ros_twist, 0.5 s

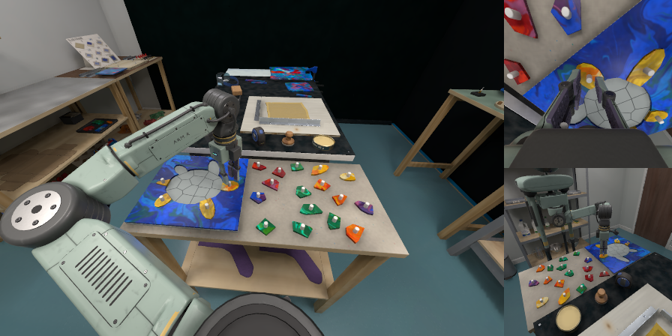R 667 120 65, 0 0 -100, -81 58 0, 24. Base. Camera 239 7 495, 74 6 -67, 9 -100 0

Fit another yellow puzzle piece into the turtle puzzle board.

twist: {linear: {x: 0.047, y: -0.211, z: 0.016}, angular: {x: 0.00, y: 0.00, z: 0.75}}
gripper: {position: 0.027}
cmd_vel: {linear: {x: 0.000, y: 0.000}, angular: {z: 0.000}}
